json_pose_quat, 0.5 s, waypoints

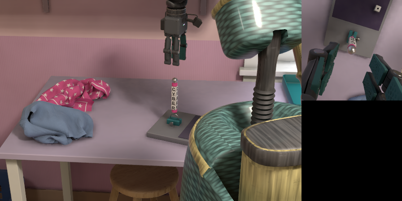R 737 -61 275, 0 0 -100, -74 67 0, 50. Camera -774 502 870, 86 -27 -43, -30 -95 -1
{"arm": {"position": [0.737, -0.061, 0.275], "rotation": [0.001, -0.406, 0.914, 0.000], "gripper": 0.050}}

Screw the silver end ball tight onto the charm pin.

{"done": true}
